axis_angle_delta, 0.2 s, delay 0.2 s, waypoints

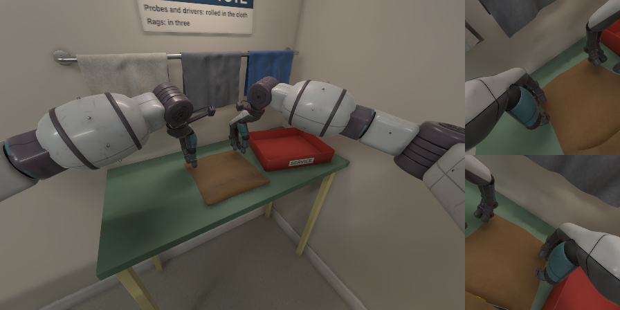R 860 -240 67, -19 4 -98, 95 25 -17, 28, tips 21 34 153, 30 82 155, 6 82 154. L 820 -40 70, -15 -9 -98, -98 -9 16, 28, tips 21 -34 153, 30 -82 155, 6 -82 155. Base. Head -17 33. Camera 266 -26 438, 80 -25 -54, -29 -96 0

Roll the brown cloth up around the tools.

right position: 4.1 1.2 -0.7; rotation: 0.11 -0.99 0.04 8.7; gripper: 2.8; thumb: 0.0 0.0 0.0; index: 0.0 0.0 0.0; middle: 0.0 0.0 0.0
left position: 4.0 0.9 -0.8; rotation: 0.21 -0.98 0.04 8.5; gripper: 2.7; thumb: 0.0 0.0 0.0; index: 0.0 0.0 0.0; middle: 0.0 0.0 0.0
base: 0.0 0.0 0.0
